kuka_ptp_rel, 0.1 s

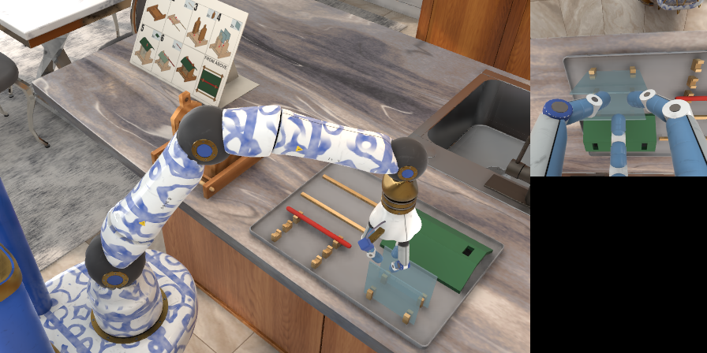R joints 38 29 -13 75 6 74 -108, 420 -383 1074, 3 -3 -100, 54 84 -1, 24, tips 0 -20 147, 17 10 147, -18 10 147. Torso joints 529. Base. Camera -276 -690 1941, 55 50 -67, 67 -74 0

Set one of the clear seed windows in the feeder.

PTP_REL {A1 0.16, A2 0.15, A3 0.00, A4 -0.16, A5 0.04, A6 0.00, A7 -0.14}
GRIP(24.1)
